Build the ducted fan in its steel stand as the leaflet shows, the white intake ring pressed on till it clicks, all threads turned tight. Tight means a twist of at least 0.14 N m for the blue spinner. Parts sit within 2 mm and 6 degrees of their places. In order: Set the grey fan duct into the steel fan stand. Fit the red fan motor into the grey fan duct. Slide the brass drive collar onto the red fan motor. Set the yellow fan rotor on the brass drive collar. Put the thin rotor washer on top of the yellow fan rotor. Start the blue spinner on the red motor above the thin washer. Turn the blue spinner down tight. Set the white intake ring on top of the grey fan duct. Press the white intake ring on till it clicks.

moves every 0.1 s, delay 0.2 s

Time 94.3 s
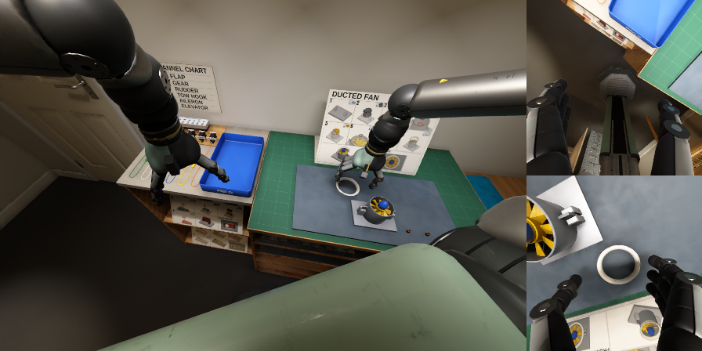C552 R582641355500600500410500544098t500441645i523557647m500557647r477557647e618527307 L459591315500600500596499529126t500576645i523426647m500426647r477426647e397502274

hold
hold
hold
R499506499
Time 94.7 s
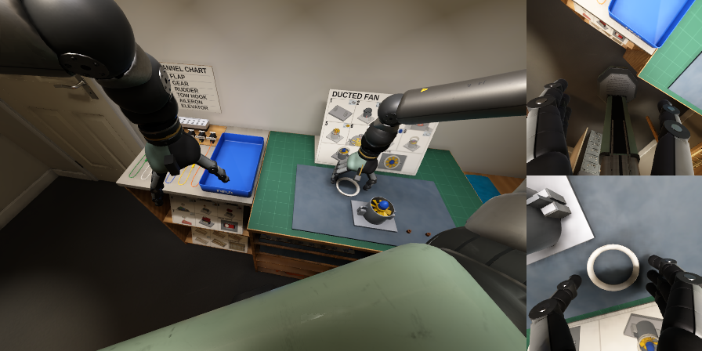C552 R582645356500600500410500544098t500441645i523557647m500557647r477557647e618528308 L459591315500600500596499529126t500576645i523426647m500426647r477426647e397502274

R500513499
R500513498
R500509499
R500504498
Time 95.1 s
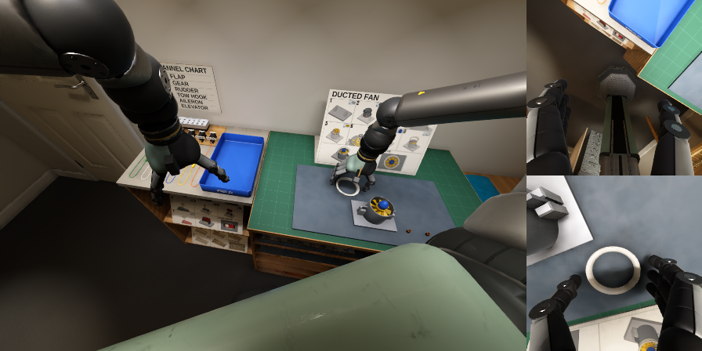C552 R582649356500600500410500544098t500441645i523557647m500557647r477557647e617530310 L459591315501600500596499529126t500576645i523426647m500426647r477426647e397502274

R499501498
hold
Rt500504500i500499500m500499500r500499500
Rt500507500i500496500m500496500r500495500
